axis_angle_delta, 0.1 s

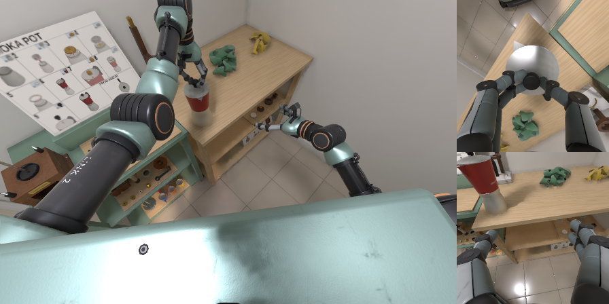R 523 -230 916, 78 44 -45, 49 -87 -1, 118, tips 0 -68 145, 12 67 146, -12 67 146. L 662 53 1002, -1 -2 -100, 28 96 -2, 17, tips 0 17 145, 12 -17 146, -12 -16 146. Base. Camera 116 -9 1430, 46 -6 -88, -13 -99 0

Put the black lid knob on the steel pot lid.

right position: 0.0 0.0 0.0; gripper: 11.8; thumb: 0.0 -0.1 0.0; index: 0.0 0.0 0.0; middle: 0.0 0.0 0.0
left position: 0.0 -0.2 -0.4; rotation: -0.02 0.01 -1.00 28.0; gripper: 0.2; thumb: 0.0 -2.5 -1.3; index: 0.0 2.0 -0.9; middle: 0.0 2.1 -0.9
base: 0.0 0.0 0.0
